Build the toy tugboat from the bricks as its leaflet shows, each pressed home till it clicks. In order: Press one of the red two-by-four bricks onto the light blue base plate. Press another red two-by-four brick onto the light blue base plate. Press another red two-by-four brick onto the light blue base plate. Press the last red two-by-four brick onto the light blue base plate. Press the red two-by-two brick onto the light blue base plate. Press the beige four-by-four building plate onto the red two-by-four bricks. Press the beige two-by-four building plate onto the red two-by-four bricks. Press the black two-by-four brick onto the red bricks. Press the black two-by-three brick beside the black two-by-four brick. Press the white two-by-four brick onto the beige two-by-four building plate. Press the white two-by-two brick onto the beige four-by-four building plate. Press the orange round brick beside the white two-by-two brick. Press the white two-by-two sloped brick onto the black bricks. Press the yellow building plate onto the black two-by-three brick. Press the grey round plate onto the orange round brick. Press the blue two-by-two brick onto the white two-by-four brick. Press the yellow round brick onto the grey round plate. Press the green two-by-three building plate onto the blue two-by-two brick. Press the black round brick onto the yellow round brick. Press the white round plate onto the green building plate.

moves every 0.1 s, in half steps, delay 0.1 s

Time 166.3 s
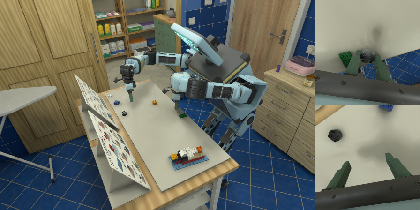C536 R443709566500600500479500598080e478664635 L524719542500600501509499600031e546637469

L528474383499486498500
L528480383499484498500
L528482380499484498500
L528484380500484500500e598500414
L528488380500486500500
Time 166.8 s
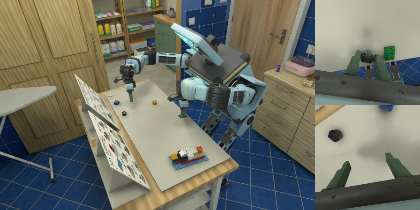C536 R443710566500600500479500598080e478664635 L532713510500600500494500600031e570635442

L528490380497486500500
L528492380497484500500
L528494380500484500500e611526449
L528496380500484500500e609532457
L528498380499484498500e601552463
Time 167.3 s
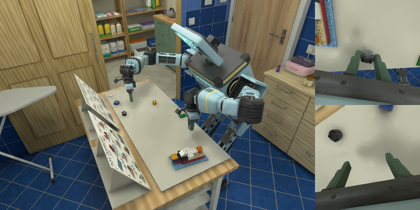C536 R443709566500600500479500598080e478664635 L539710481500600501482499598031e594641428

L526500384499486498500
L522504396497488500500
L517504417498490501500
L511508443498492501500
L506510467
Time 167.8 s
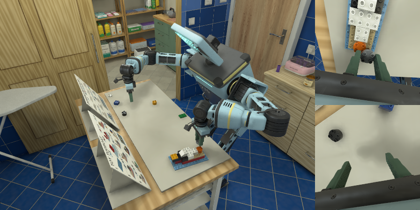C536 R443709566500600500479500598080e478664635 L545711452500600500470500595031e617652422

L501506484499498498500
hold
hold
hold
L496508505500502500500
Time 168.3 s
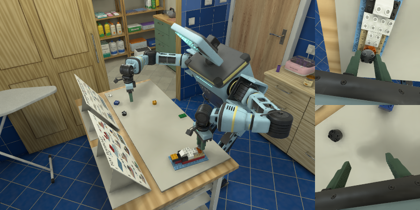C536 R443709566500600500479500598080e478664635 L546712448500600500467500595031e619654421

L494516509
L496516505
L498512501
L497510500
L497508500
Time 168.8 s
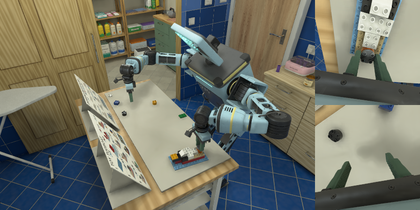C536 R443709566500600500479500598080e478664635 L545715449501600500468500595031e617654421

L502504499
L504502499
L502502503
L499502506500500500500
L500502503
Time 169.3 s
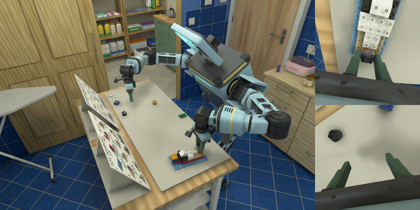C536 R443709566500600500479500598080e478664635 L545716449500600499468501595031e617655421

L500506497
L500514497
L502524499e500498500
L502528499e496500501
L502530499
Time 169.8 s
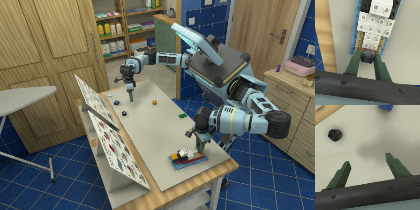C536 R443709566500600500479500598080e478663635 L545717449499600499468500595031e617654421

hold
L502528499
L502518499
L502506499
L502504499
hold
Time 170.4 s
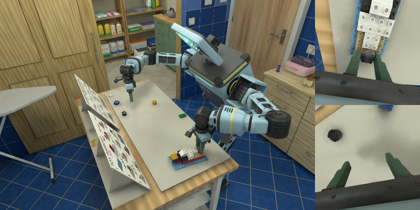C536 R443710566500600500479500598080e478664635 L545717449500600500468500595031e618654421

hold
hold
L500500500500500500500
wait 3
L500500500500500500514
hold
hold
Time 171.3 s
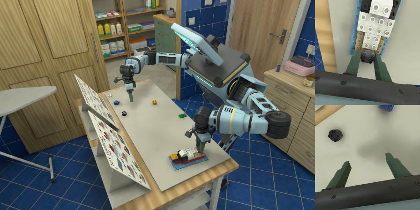C536 R443709566500600500479500598080e478663635 L545716449500600500468500595043e618654421

hold
R500500500500500500471
R494494502500504500500 L502492499
R485488506500508500500 L502484499
R463490514500518500500 L500476507
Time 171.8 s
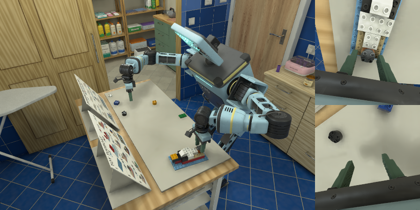C536 R441708567500600500481500598051e478663635 L546715449500600500468500595045e618654421

R438496524500530500500 L497470520
R413508532500542500500 L492474547
R397518538500550500500 L488482577500498497500
R404530538500546500500 L486492598e432466511
R420538532500538500500 L483498612500496500507e419462518
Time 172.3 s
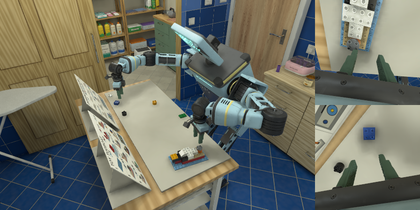C536 R419711575501600500519500598051e477664627 L543709464501600500467501595045e608648423

R449538521501524502500 L482502618e408464526
R475532510500512503500 L482506618e399464537
R490518502 L484508619502496499500
R496506501501502502500 L484510619
R500502500 L482514618501496502500
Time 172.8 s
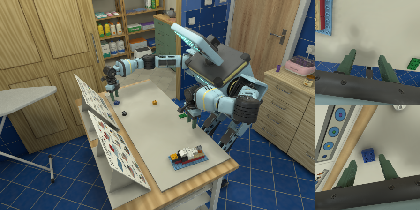C536 R412717578500600499531501595051e476666622 L539711493501600499465501593052e586640430

L481516616e396480575
L482518618501498502500e401484585
L483520615502496499500e408492592
L484522599
L487522582501498502500
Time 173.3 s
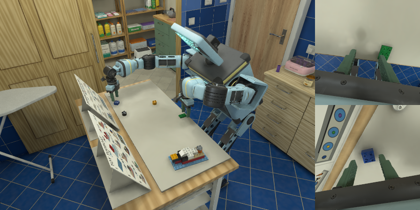C536 R412718578500600500531500595051e476666621 L534716527501600499462501592052e554636456

L492522555
L495518531
L496510512
L500504503
hold
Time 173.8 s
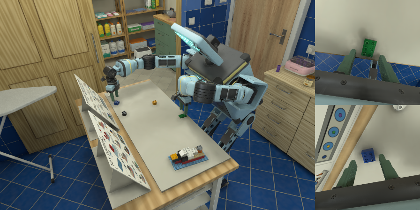C536 R412717578500600500531500595051e476666621 L533720535500600500461500592052e548638464

hold
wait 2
R503510500 L500508500
R506520501 L500518500
R504530502 L500532503
R503536500 L500538503
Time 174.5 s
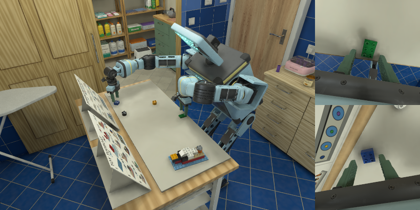C536 R413720578500600500531500595051e476668623 L533722535500600500461500592052e547640464

R502534499 L498534501500502500500
R500524500 L498522501
R500512500 L500512500
hold
hold
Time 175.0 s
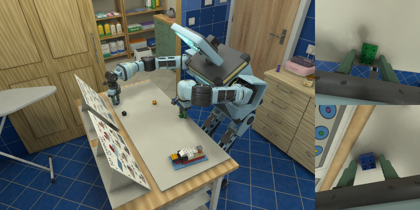C536 R413727578500600500531500595051e476671623 L533729536500600500462500593052e545643465

R500500500500500500460 L500500500500500500460
R500500500500500500460 L500500500500500500460
R500500500500500500460 L500500500500500500460
R500500500500500500469 L500500500500500500469
hold
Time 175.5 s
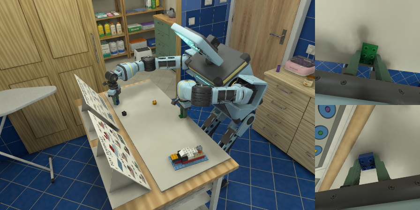C536 R413727578500600500531500595030e476671623 L533729536500600500462500593031e545643465

hold
R502490499 L500488500
R506476498 L499474496
R517458493500498500500 L501456480500502500500
R531444485500496500500 L501442463500504500500
R556440473500494500500 L501434436500508500500e556468441
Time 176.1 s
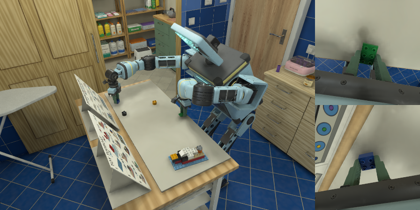C536 R415720577500600500530500595030e477667626 L533722533500600500463500593031e550639460

R577442460499490498500 L501436414499512498500e572472425
R591448456499488498500 L501444397499514498500e583486417
R597458454502488499500 L501454390499516498500e589498418
R602468450502488499500 L498462386500516500500e592506426
R604474449499488498500 L498468382500516500500
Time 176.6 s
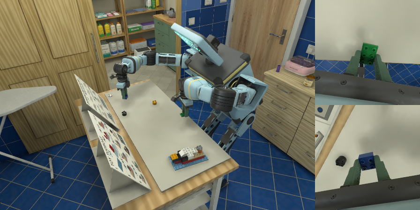C536 R435707567499600500522500598030e478663632 L533708510500600500473500596031e568636443

R604480449499488498500 L499474381499516498500
R604484449500488497500e498484484 L499478381497516500500
R604488449500488497500e497484475 L498482382498516501500
R599494450500488500500 L498486379498516501500
R587500456500488500500 L499490381499516498500
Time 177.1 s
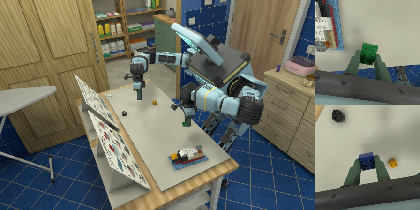C536 R466702553500600500509500600030e477660628 L532700475500600500489500599031e596643426

R569504466499490498500 L497494385499516498500
R546508478 L498498399498514501500
R526510489 L499502418498510501500e531512493
R511506495500498500500 L499506447498508501500e518504497
L498508470
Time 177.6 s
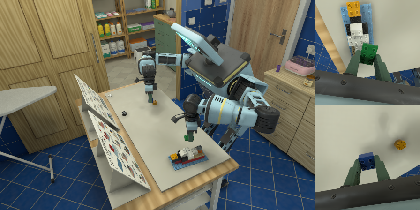C536 R480703546500600500504500600030e477660623 L532700448500600500501500600031e606648423

L498506487
hold
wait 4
L498500501
hold
hold
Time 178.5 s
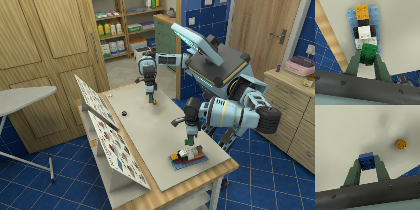C536 R480703546500600500503500600030e477660623 L532701445500600500503500600031e606648423

hold
B500501504
B501504516
B502509534
B503513549
B503515560
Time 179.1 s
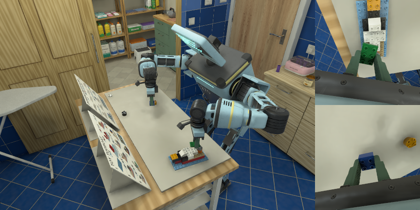C536 R483703532500600499494501600030e473660608 L544701436500600500494500600031e620648420

B503517565
B503517565
B503515559
B503512548
B502508533
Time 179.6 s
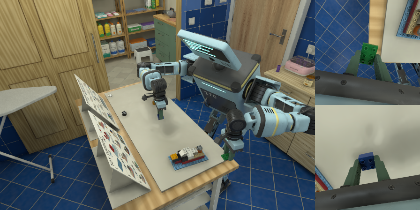C536 R496703499500600500473500596030e470660576 L576701419500600500473500596031e650648419

B501504515
hold
hold
hold
hold
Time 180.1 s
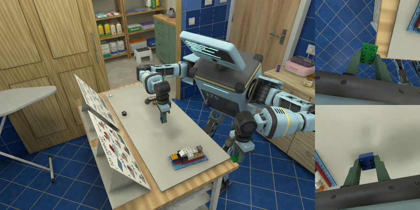C536 R499703494500600499469501595030e470660565 L582701416500600500469500595031e660648420

hold
R504494492
R510488483
R522488462
R535490441
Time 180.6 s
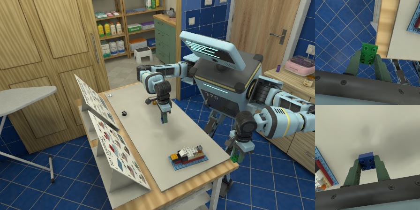C536 R502702489500600500469500595030e472659561 L582701416500600500469500595031e659648420

R549494419
R557498406
R562502400
R561506399500500500500
R561512399
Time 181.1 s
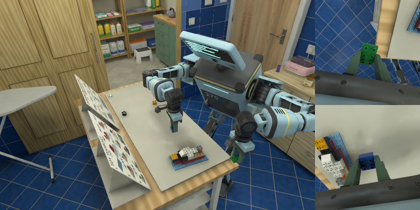C536 R517701465500600501469500595030e486658535 L582701416500600500469500595031e659648420

R559516403
R551520416
R539522434
R524522458499500498500
R511518478
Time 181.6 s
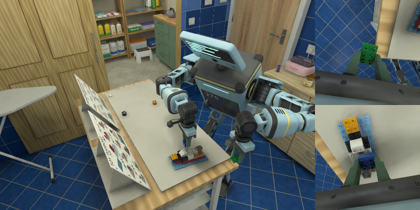C536 R529706446500600501469499595030e502659520 L582701416500600500469500595031e659648420

R503510490
R500504497
hold
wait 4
R500500503
hold
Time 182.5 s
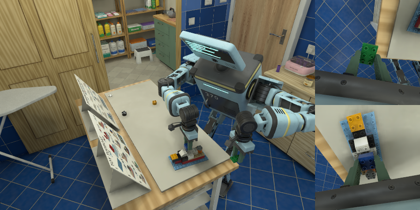C536 R530708444501600500469500595030e505661517 L582701416500600500469500595031e660648420

R500500500
hold
hold
R505508494500498500500
R509516489500494500500
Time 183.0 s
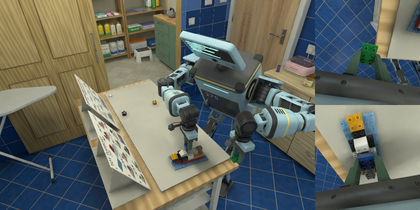C536 R530708444501600500469500595030e505661518 L582701416500600500469500595031e660648420

R509520491
R502518496
R500512500
R498508501
R497508502
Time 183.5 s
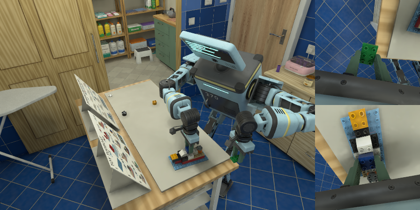C536 R531712443501600500467500594030e506663516 L582701416500600500469500595031e660648420

R494510502
R494508499
R497508495
R500506493
hold
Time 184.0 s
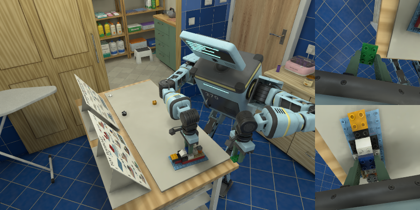C536 R531713443501600501467500594030e507664516 L582701416500600500469500595031e660648420

R502514499
R501524502
R501528502
R501530502
hold
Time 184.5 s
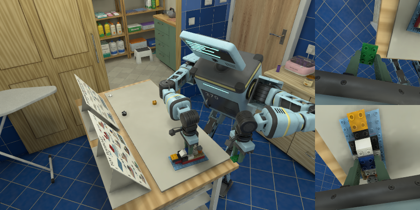C536 R531714442500600500467500594030e506664516 L582701416500600500469500595031e659648420

R501528502
R501518502
R501506502
R501504502
hold
hold
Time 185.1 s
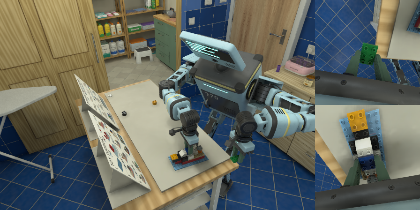C536 R531714442500600500467500594030e506664516 L582701416500600500469500595031e660648420

hold
R500500500500500500500
hold
hold
hold
R500500500500500500514
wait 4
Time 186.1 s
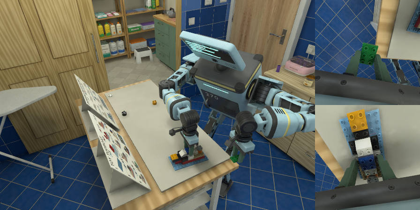C536 R531714442500600500467500594044e506664516 L582701416500600500469500595031e660648420

R500492500
R501484502502500499500
R501472502
R500464503
R495468511
R492480523
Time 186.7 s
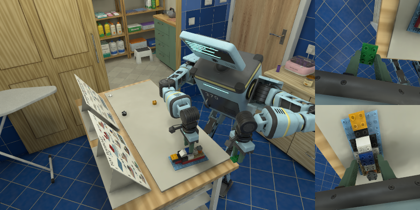C536 R531707443501600501467500594044e506660517 L582701416500600500469500595031e660648420

R482490547500502500500
R475496572500502500507
R467498592500502500500
R463500607500504500500
R460502614
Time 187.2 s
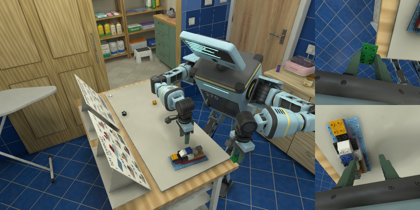C536 R524705460501600500468500595051e487661533 L582701416500600500469500595031e660648420

R460506614502504499500
R460506614
R461506615503504500500
R461506615
R460508614e463504614
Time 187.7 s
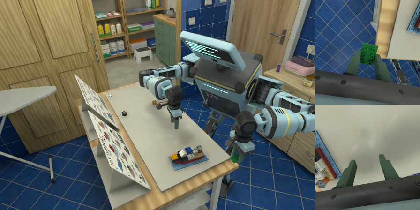C536 R513706491500600500471500596051e472663560 L582701416500600500469500595031e660648420

R458510615502504499500
R460510614
R461510615501504502500
R460508614
R462510612502502499500
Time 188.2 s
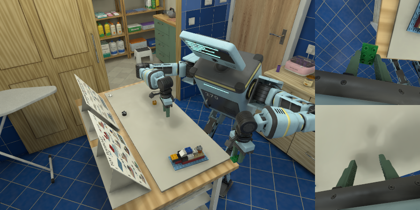C536 R502709522500600500474500597051e468666595 L582701416500600500469500595031e660648420

R462512612502504499500
R461512611
R461512611
R462514610502504499500
R464516609
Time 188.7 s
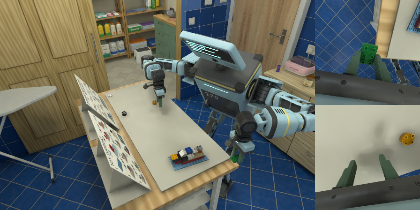C536 R491712552500600500476501597051e480667632 L582701416500600500469500595031e660648420

R467516596501504502500
R473516580e568498577
R482516554e548506547
R487514531e530506528
R495508513e514498512
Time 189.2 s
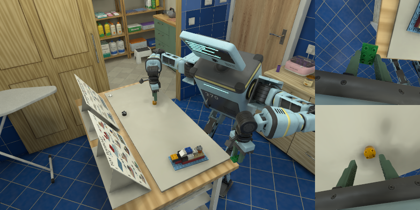C536 R484716573500600500479500598051e495667650 L582701416500600500469500595031e660649420

R498504504
hold
hold
hold
hold
R499510498
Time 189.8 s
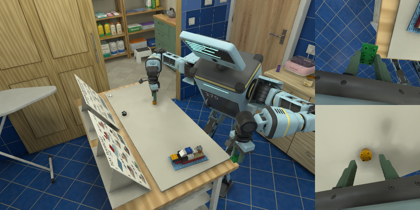C536 R483717574500600500479500598051e497666651 L582701416500600500469500595031e660648420

R499520496500502500500
R499532496
R499538496
R500534497
R500524500
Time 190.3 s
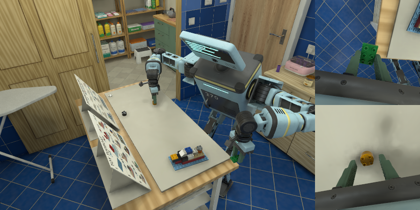C536 R483724574500600500479500598051e496666650 L582701416500600500469500595031e660648420

R500514500
hold
hold
R500498500500500500460
R500498500500500500460
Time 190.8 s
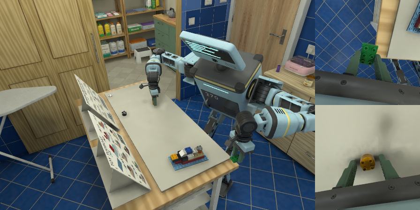C536 R483727573500600500479500598051e496666650 L582701416500600500469500595031e660648420

R500500500500500500460
R500500500500500500464
hold
hold
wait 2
R500490497
